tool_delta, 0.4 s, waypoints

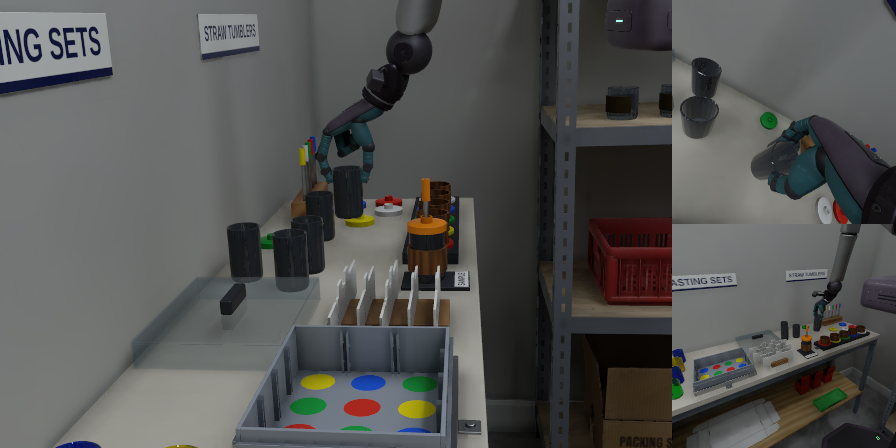R 6 257 1336, 0 100 0, -94 0 35, 45, tips 15 16 124, 24 77 125, 6 76 125, -10 42 56, -22 42 51. Base. Camera 385, -1 25 97, 100 5 0

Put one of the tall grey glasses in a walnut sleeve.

R382379483501500500486t501518497i499492499m500491498r500500501l500500500 B500500500
